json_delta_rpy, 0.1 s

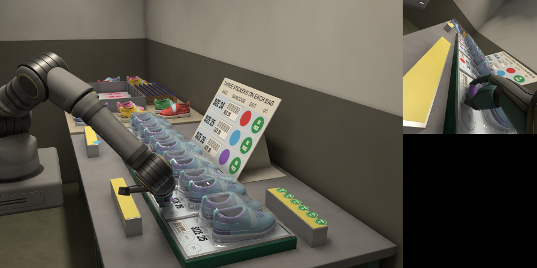R 416 -226 11, 11 19 -97, 46 86 22, 2, tips 17 49 96, 21 90 103, 5 37 62. Base. Camera 163 -1129 505, 35 89 -30, 93 -36 1

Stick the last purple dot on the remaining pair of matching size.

{"arm": {"grip": 0.01, "index": {"index_x": -1.3, "index_y": -4.3, "index_z": 1.4}}}
